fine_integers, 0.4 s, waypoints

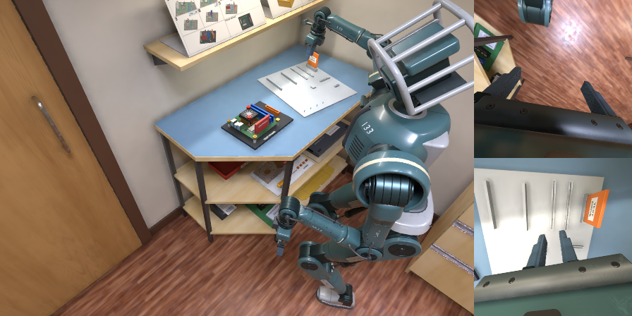R 369 -676 945, 14 -10 -99, -40 -92 4, 24. L 290 229 670, 0 0 -100, 0 100 0, 110. Base. Camera 274 792 1697, 22 -65 -73, -95 -31 -2
36931,-67578,94529,29965,-6149,2376,2382,29006,22917,66961,1,31414,-3,11000,0,0,0

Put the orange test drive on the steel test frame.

34856,-77785,92734,28814,-10313,3030,2464,29010,22914,66957,0,31417,3,11000,0,-1,0
